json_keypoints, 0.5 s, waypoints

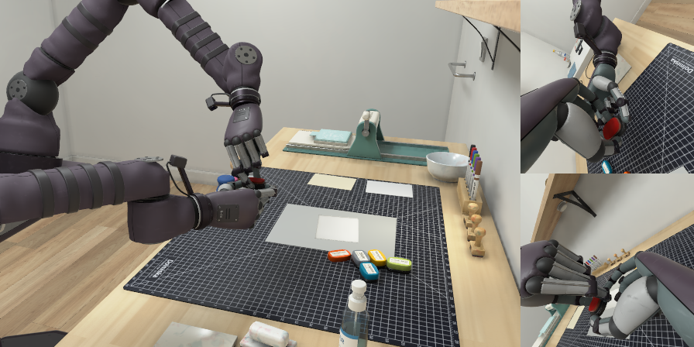R 660 104 170, -1 99 -13, 100 1 1, 26, tips 15 12 139, 15 70 140, 7 35 77, -9 32 67, -22 32 60. L 657 111 181, 34 0 -94, 0 100 0, 15, tips 15 -20 139, 15 -63 140, 6 -36 70, -9 -35 61, -23 -34 55. Camera 930 -747 527, -27 90 -35, 96 29 1
{"right": {"points": [661.3, -14.6, 184.9, 636.7, 104.0, 169.5, 682.7, 104.7, 169.8], "thumb": [15.1, 11.8, 139.5], "index": [15.5, 70.4, 140.0], "middle": [6.6, 35.2, 76.8], "ring": [-8.8, 32.3, 67.1], "little": [-22.1, 31.7, 60.3]}, "left": {"points": [616.4, 110.4, 294.1, 657.1, 127.9, 181.2, 657.1, 93.1, 181.2], "thumb": [14.8, -19.9, 139.5], "index": [14.6, -63.4, 140.4], "middle": [6.4, -35.9, 69.8], "ring": [-9.0, -35.0, 61.0], "little": [-23.0, -34.1, 55.2]}}

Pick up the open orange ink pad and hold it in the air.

{"right": {"points": [661.0, -14.4, 184.7, 643.9, 104.4, 169.6, 674.9, 104.9, 169.8], "thumb": [17.1, 37.8, 134.5], "index": [17.4, 43.4, 131.0], "middle": [6.7, 35.3, 69.1], "ring": [-8.8, 34.1, 60.5], "little": [-22.2, 33.5, 54.4]}, "left": {"points": [616.6, 110.5, 293.9, 657.3, 133.0, 181.1, 657.4, 88.3, 181.0], "thumb": [14.8, -12.3, 139.6], "index": [14.6, -71.0, 140.6], "middle": [6.4, -34.9, 74.4], "ring": [-9.0, -32.9, 65.0], "little": [-23.0, -33.1, 58.2]}}
